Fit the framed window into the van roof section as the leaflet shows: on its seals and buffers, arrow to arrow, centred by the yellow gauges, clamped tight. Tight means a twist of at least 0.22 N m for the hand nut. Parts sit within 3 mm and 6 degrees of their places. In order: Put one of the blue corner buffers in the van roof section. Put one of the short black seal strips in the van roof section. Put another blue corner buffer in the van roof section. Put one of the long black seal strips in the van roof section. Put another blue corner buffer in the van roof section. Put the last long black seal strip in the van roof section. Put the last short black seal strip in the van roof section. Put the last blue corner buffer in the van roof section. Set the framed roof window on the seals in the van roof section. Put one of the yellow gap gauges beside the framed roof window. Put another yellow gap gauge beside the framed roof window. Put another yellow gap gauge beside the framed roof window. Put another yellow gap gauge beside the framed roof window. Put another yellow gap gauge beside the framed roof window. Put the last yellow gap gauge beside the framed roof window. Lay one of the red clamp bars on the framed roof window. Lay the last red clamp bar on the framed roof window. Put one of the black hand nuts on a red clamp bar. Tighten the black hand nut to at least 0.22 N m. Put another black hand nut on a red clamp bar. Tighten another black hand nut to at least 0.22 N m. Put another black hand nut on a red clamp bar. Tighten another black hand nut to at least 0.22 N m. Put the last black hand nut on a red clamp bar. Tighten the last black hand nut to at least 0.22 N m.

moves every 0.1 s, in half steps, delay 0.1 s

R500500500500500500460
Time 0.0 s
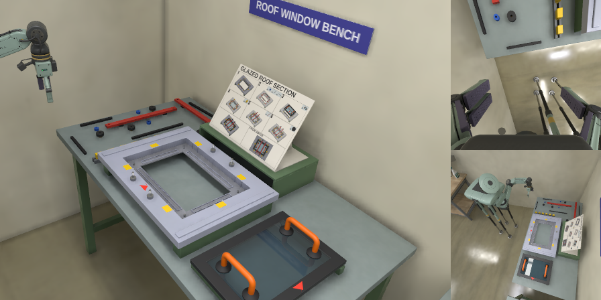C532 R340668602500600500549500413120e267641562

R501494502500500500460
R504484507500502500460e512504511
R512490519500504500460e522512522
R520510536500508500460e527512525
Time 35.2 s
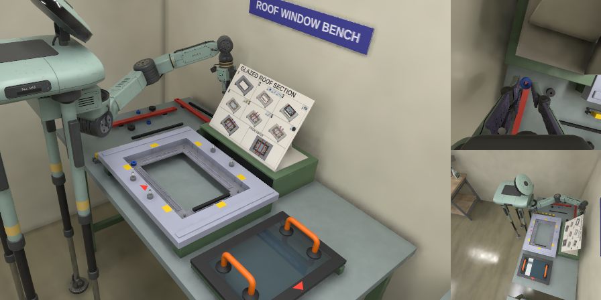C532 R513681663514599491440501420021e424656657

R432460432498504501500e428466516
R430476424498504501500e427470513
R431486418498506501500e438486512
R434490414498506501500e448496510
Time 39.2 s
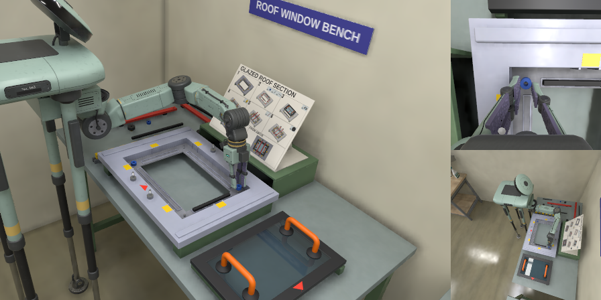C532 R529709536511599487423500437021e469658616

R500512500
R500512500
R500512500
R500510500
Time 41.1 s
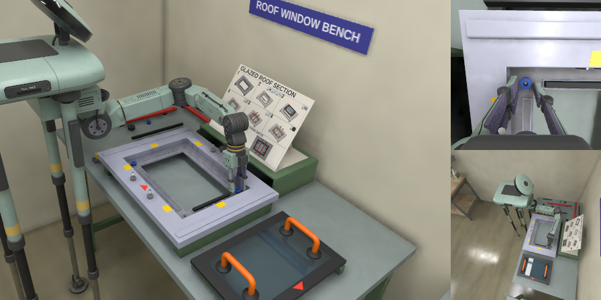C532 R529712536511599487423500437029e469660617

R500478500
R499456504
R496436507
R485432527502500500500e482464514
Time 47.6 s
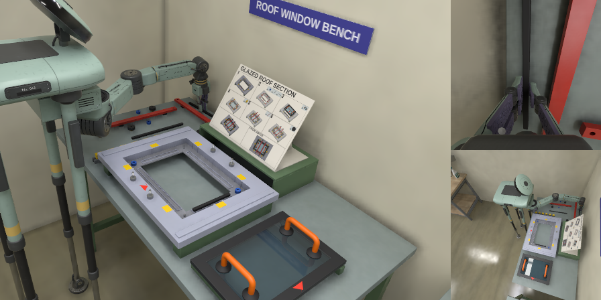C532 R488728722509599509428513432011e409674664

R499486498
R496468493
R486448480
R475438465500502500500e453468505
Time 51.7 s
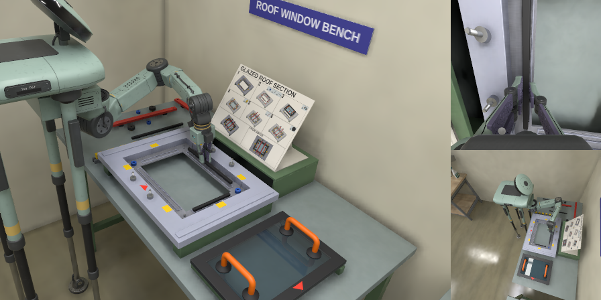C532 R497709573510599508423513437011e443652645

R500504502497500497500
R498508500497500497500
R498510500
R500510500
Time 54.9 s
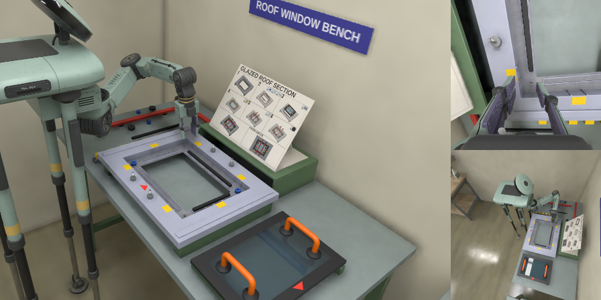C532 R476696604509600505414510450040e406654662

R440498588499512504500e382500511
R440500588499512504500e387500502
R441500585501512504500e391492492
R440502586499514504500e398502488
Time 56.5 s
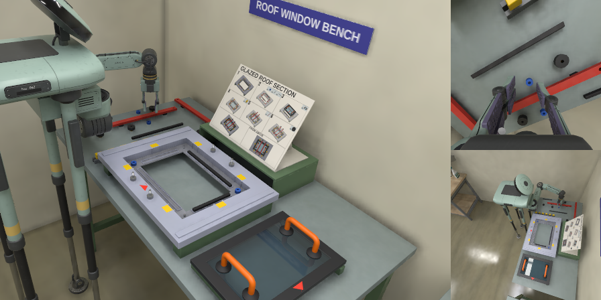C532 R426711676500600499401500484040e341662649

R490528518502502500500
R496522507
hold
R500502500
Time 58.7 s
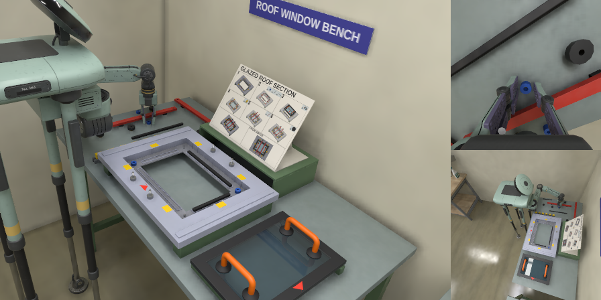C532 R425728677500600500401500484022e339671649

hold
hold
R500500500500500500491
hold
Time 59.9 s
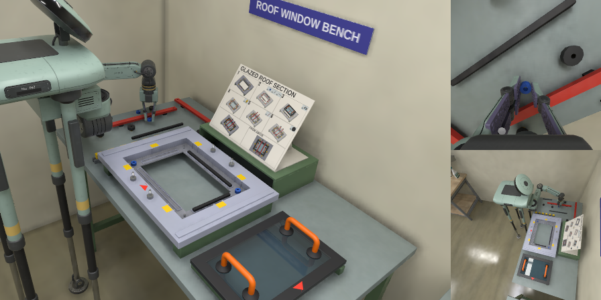C532 R429718671500600500400500494020e341667650

R545450431500528500500e533472516
R549454425500530500500e541472518
R551452424498530501500e551468520
R551454424498530501500e555470521
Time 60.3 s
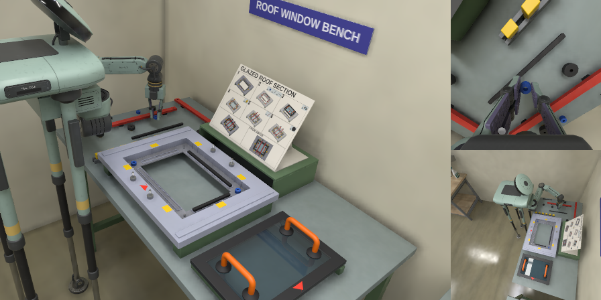C532 R440707654500600500401499516020e349660654

R552454422498532500500e559472520
R552456422498532500500e563472519
R552460420498532500500e570474519
R554470420498532500500e576476516
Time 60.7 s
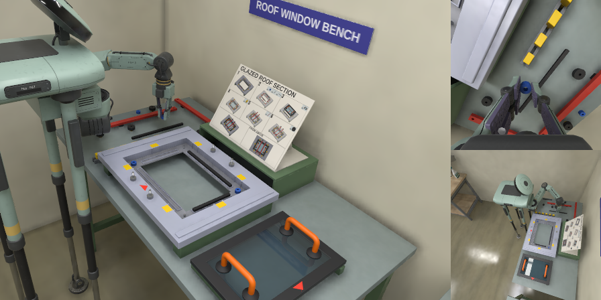C532 R452698637500600500408500540020e363654658

R557480417500534500500e583478516
R557494417500534500500e587484513
R558504413498534500500e595486508
R555510415498534500500e596492504
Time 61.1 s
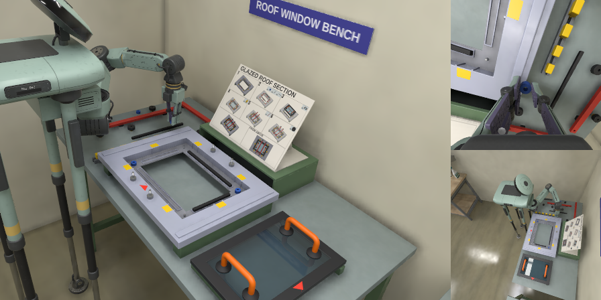C532 R464697618499600500422499562020e384649661

R552512420499532498500e595496498
R548518429499528498500e583500495
R539524441499522498500e569504494
R525536463498514500500e546512499
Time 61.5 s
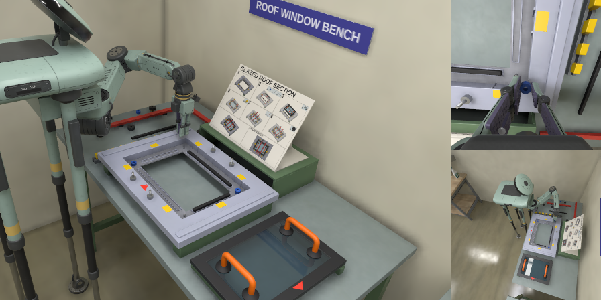C532 R473701605500600500434499575020e403648660

R512542484500508500500
R503534495
R500522498
R500510500
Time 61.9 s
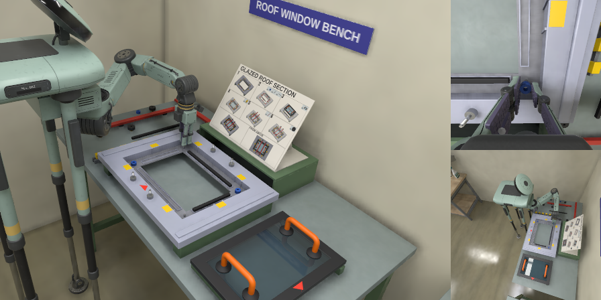C532 R475708602499600500437499578020e406651661

R500504502
hold
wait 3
R498504501
R498508501
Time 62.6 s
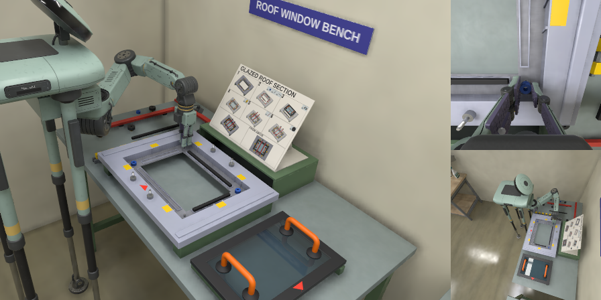C532 R474709603500600500437499578020e406652661

R498510501
R500512500
R500512500
R500510500
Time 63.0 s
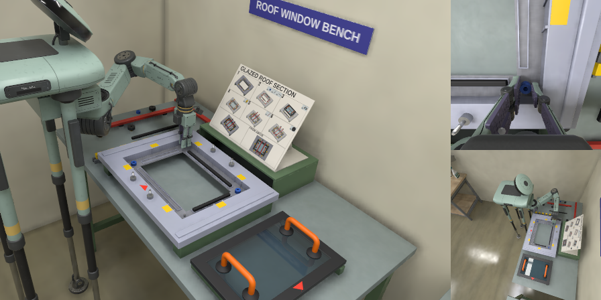C532 R474711603499600500437499578020e406653661

R500510500
R500512500
R500512500
hold
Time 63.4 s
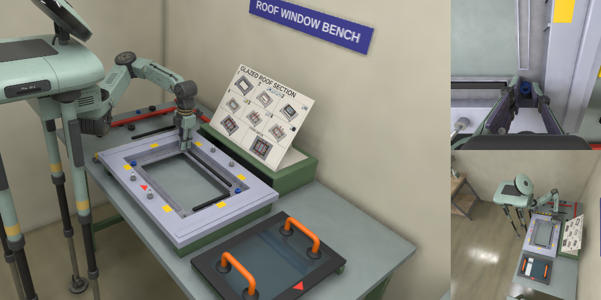C532 R474713603500600500437499578020e406654662

R500500500
hold
hold
hold
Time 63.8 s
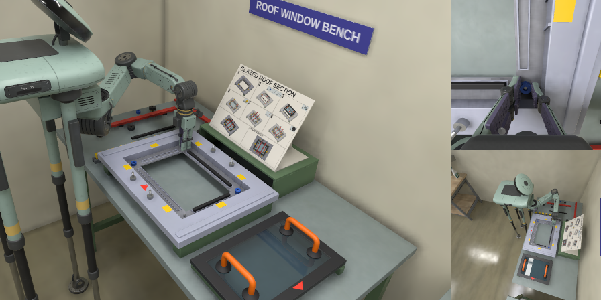C532 R474713603500600500437499578020e406654662

hold
hold
R500500500500500500510
R500500500500500500509
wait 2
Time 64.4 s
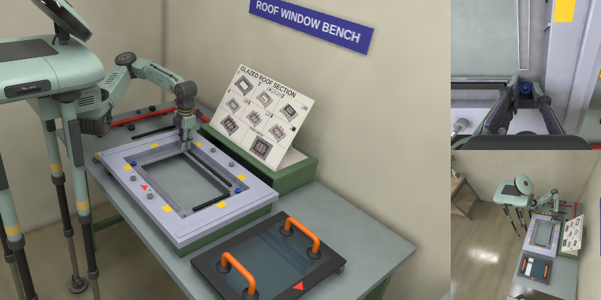C532 R474713603500600500437499578029e406654662

R500496500
R500484500
R500466502
R496448507
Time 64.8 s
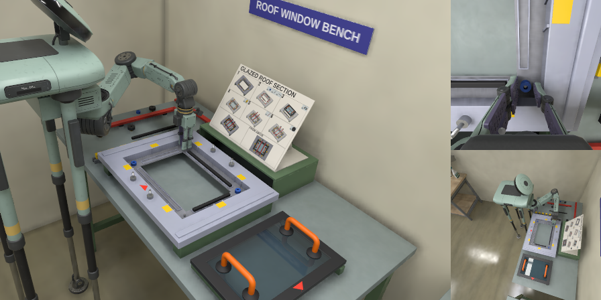C532 R474708603500600500437500578029e406653661

R491440520e474476498
R481452547e450490504
R467470570500500500503e428508509
R459484585e417520511
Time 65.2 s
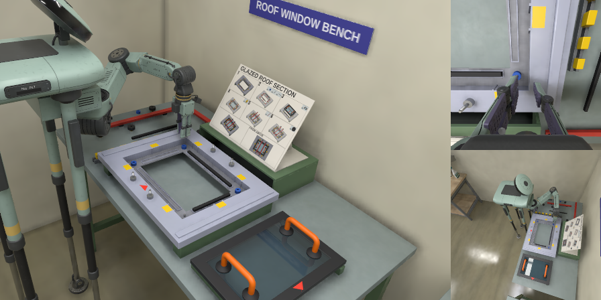C532 R470699612500600500437500578030e396651662

R457490595e414524508
R456496596e411518501
R454502596e410496489
R454510596e417500486
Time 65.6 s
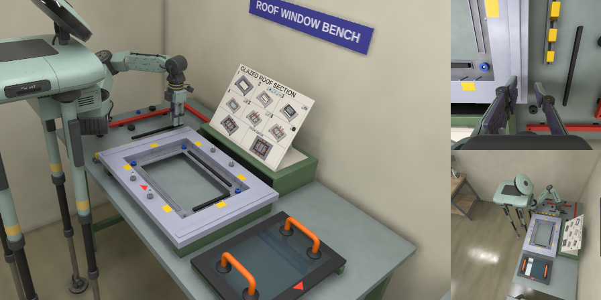C532 R460698633500600500437500578032e376654662

R457518593e431518490
R458530589e442532492
R461538585e448538494
R465540576e454534493
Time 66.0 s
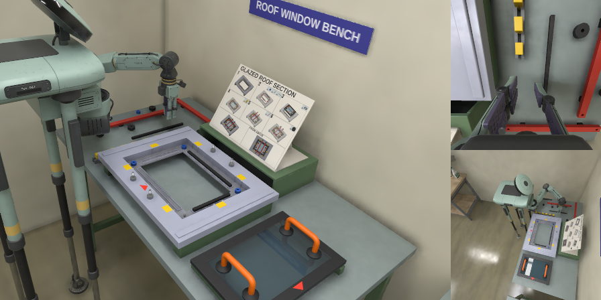C532 R450704652500600499437501578032e362661660

R471538563e465530494
R479538544e481522495
R487536528
R494528515
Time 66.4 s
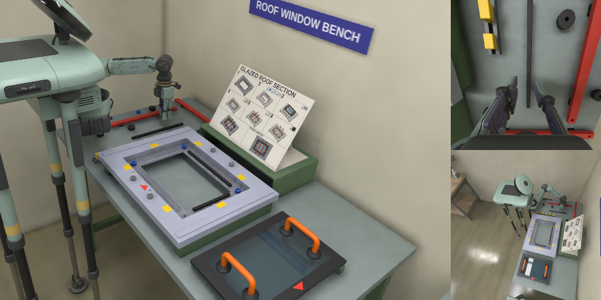C532 R445712663500600500437500578032e356666659

R499518506
R500510502
hold
hold
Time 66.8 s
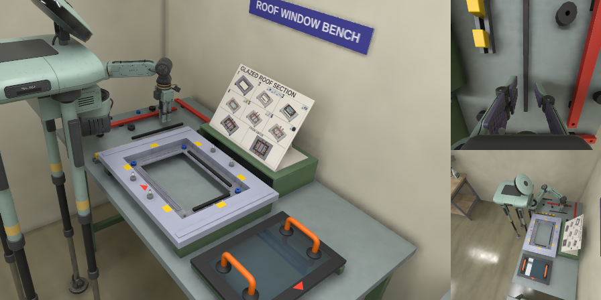C532 R445715664500600500437500578032e356668659

R498516500
R498532500
R500542498
R500542500e498516500
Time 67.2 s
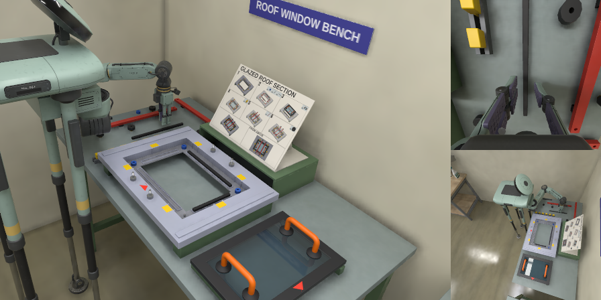C532 R445721664500600500437500578032e356671659

R500536500
R500530500
R500520498
R500510500
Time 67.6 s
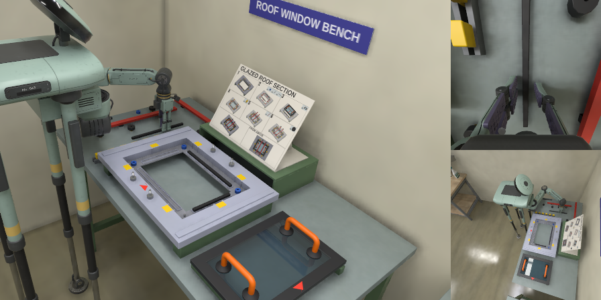C532 R445727664500600500437500578032e355674659

hold
hold
R500500500500500500474
hold
hold
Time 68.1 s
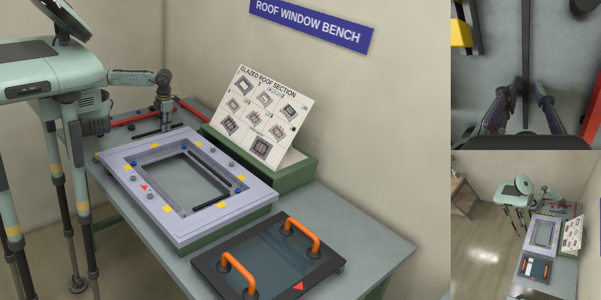C532 R445727664500600500437500578030e355674659

hold
hold
hold
hold
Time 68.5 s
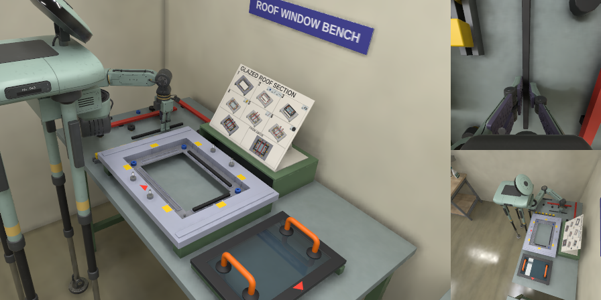C532 R445728664500600500437500578012e355674659

hold
hold
hold
R500488498
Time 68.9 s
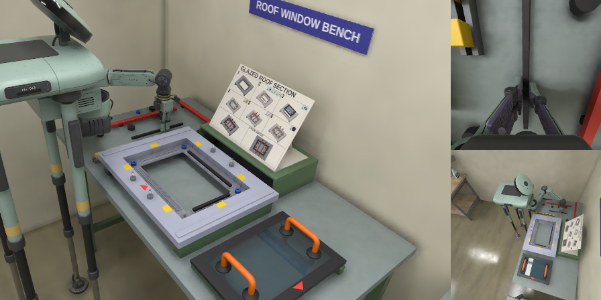C532 R445728664500600500437500578011e355674659

R502472492500498500500
R505452481500492500500
R510438465500488500500e510462502
R515430448500482500500e518450502
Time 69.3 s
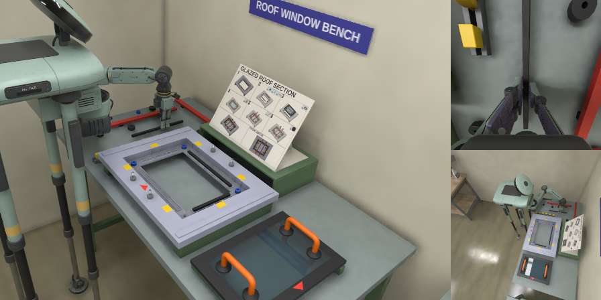C532 R446720661500600500434500575011e356669659

R517428436498476500500e524448502
R519428430498474501500e528450503
R517430430498474501500e531444499
R517440420498472500500e532442495
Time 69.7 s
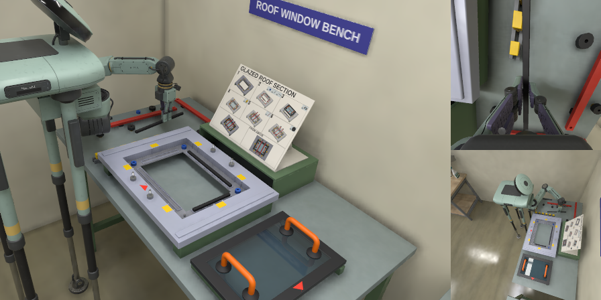C532 R450702645500600500420500560011e362657659

R517456413498470500500e532446493
R517472403498466500500e539446493
R518486399498464500500e543446492
R515496401498464500500e549468500
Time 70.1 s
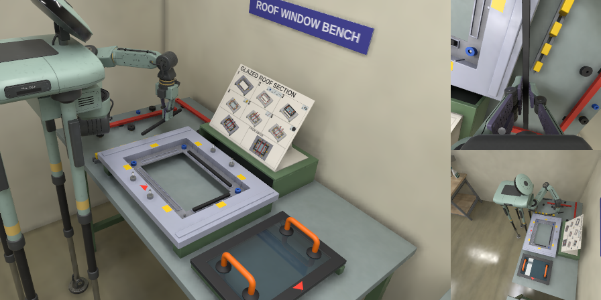C532 R454695624500600501408500539011e370645657

R514498400498464500500e564490507
R510498399498464500500e576500510
R508500399498464500500e583500507
R505500401498464500500e589494499
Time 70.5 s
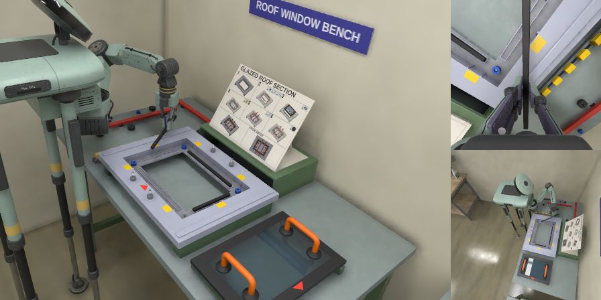C532 R456695602500600501401500512011e386642659

R505500401498464501500e599500497
R502502398498464500500e613510492
R500504397498464500500e617510485
R498506397498464500500e616500470
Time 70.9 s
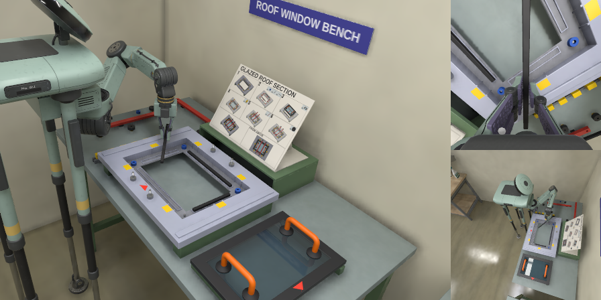C532 R457695580500600501401500484011e410642657

R497506401498464500500e615502460
R493506400498464500500e621512451
R491506399498464501500e623518441
R491508399498464501500e612508428
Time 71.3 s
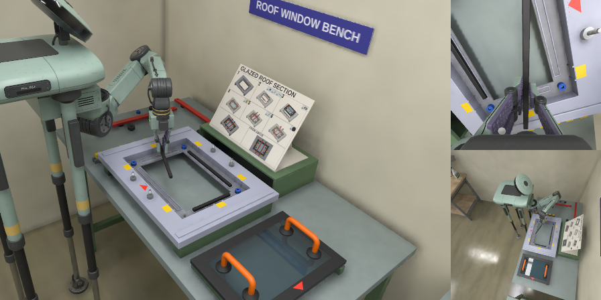C532 R456696561500600501408500461011e437643645

R490512403498466500500e597504422
R489520417498470500500e579508428
R489528434498476500500e566518440
R494536464498486500500e541524467
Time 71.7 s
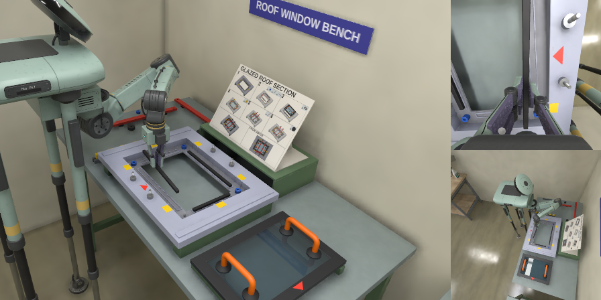C532 R453701540499600501421500439011e455644630

R497542485
R500534498
R500524500
hold
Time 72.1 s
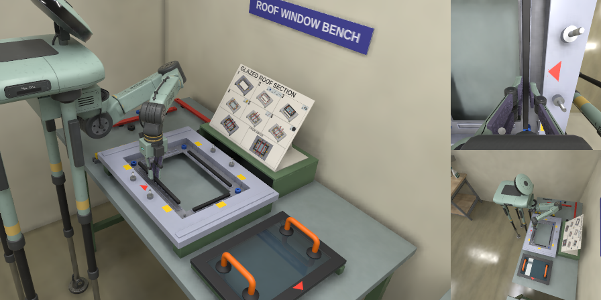C532 R453708538500600500422500437011e458648628

R500502500
hold
hold
R500502500499500498500
R500504500497500497500
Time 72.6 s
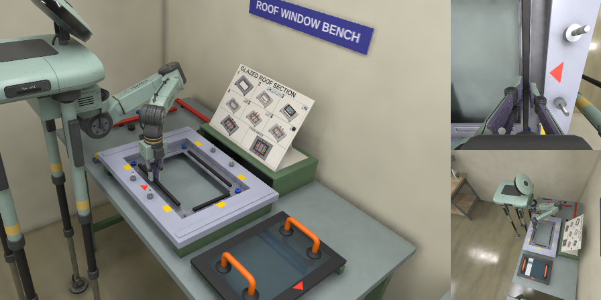C532 R453709538500600500422500437011e458648628

R500506500497500497500
R500508500
R500512500
R500512500
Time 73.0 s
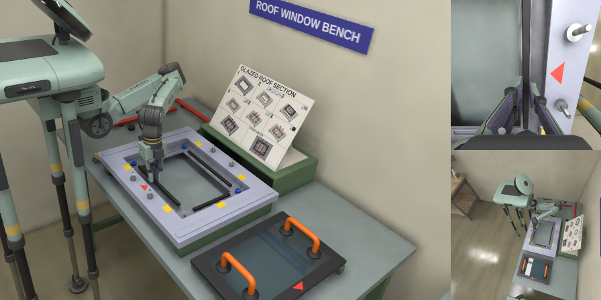C532 R453711538502600498422500437011e458649629

R500510500501500502500
R500508500503500503500
R500508500
R500508500
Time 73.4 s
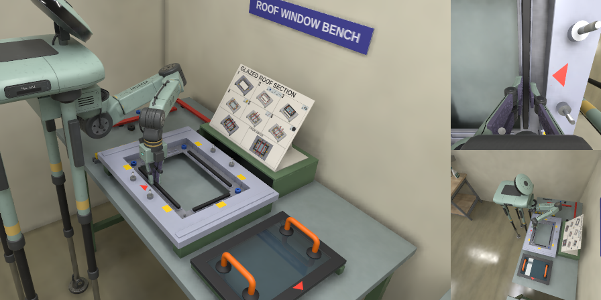C532 R453713538500600500422500437011e459650628

R500500500
hold
hold
R500500500500500500500
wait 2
R500500500500500500510
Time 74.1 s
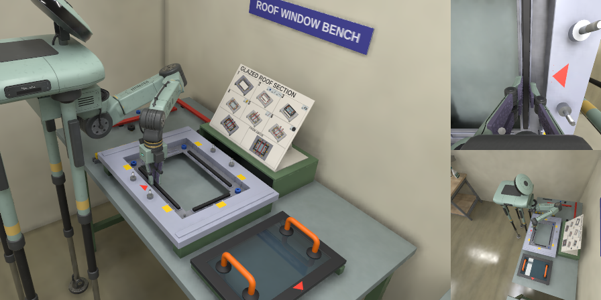C532 R453712538500600500422500437011e459650628

hold
hold
hold
hold
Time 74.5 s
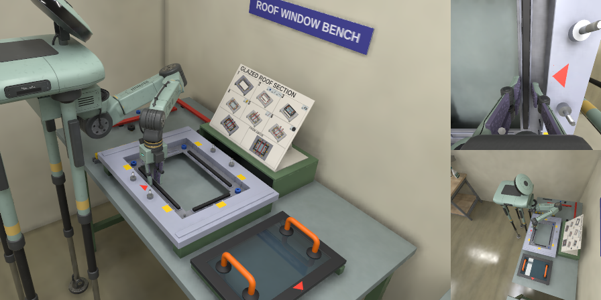C532 R453712538500600500422500437021e459650628

R500488502
R500474502
R501458504
R504444511
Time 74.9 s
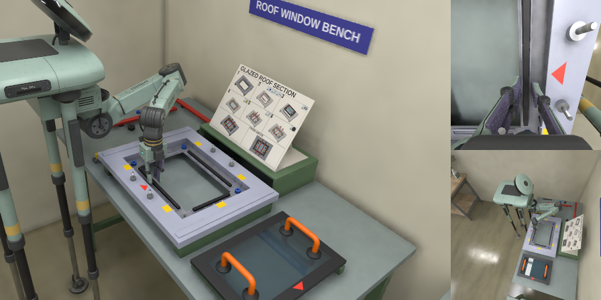C532 R453709538500600500422500437021e458648628

R512452538500498500500
R519470568500498500510
R524486588500498500500
R526492599500496500500e425538581
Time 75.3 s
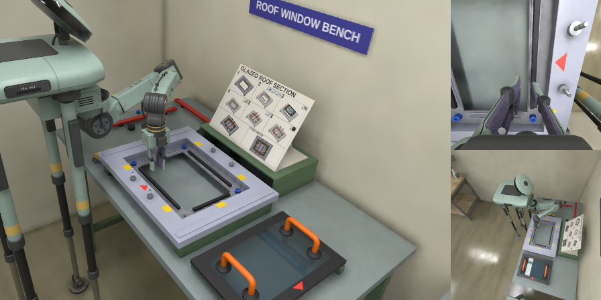C532 R456700549500600500423500437022e448652641

R523496602502494500500e412522574
R520496606502494500500e393502571
R516496605502492500500e387494561
R512496604502492500500e388492547
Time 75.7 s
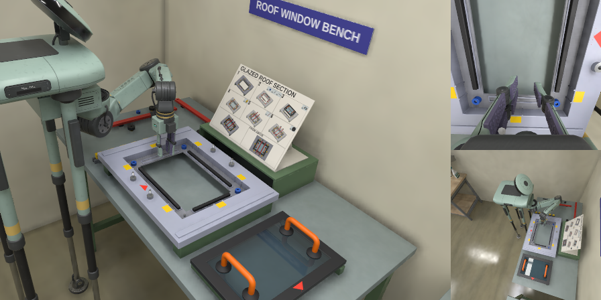C532 R461698574500600499426499433031e426655656

R510496605502490500500e394504538
R504496604502490500500e393494528
R502496605502488499500e393492520
R498496602502486499500e393482509
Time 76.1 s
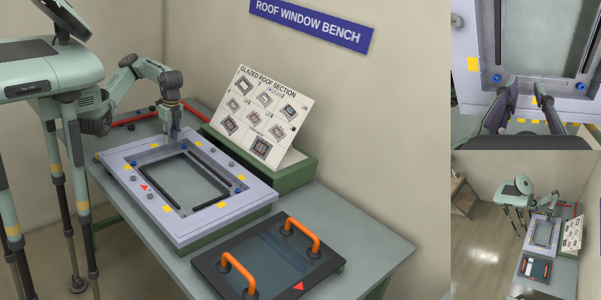C532 R462698594500600499431499428031e402654662

R491496605502484500500e401488503
R485496605502482500500e409506503
R480498600500482500500e417506496
R476500599502480500500e413486487
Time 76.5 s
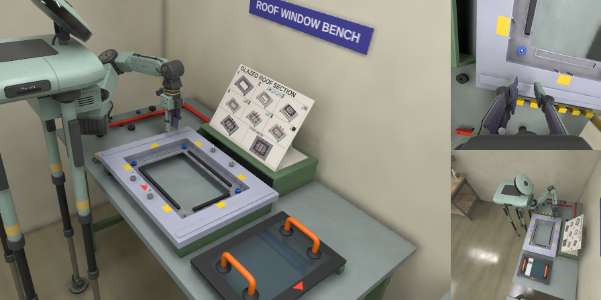C532 R459697617500600499440499420031e381654663

R470500600502478500500e417492484
R464502598502478500500e425508486
R459506595502476500500e431514486
R453510592502474500500e426490474
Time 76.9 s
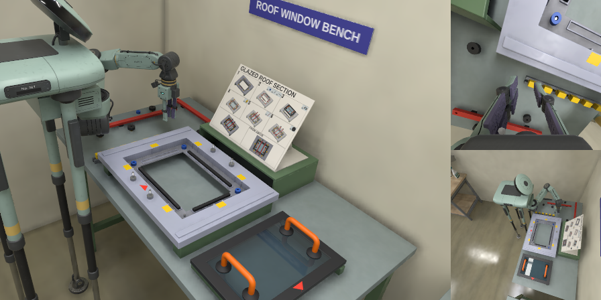C532 R452697639500600499454499411031e364655659

R447510586502474500500e425484468
R441510585502472500500e433496470
R437510584502470500500e439510473
R431512580500468500500e441516473
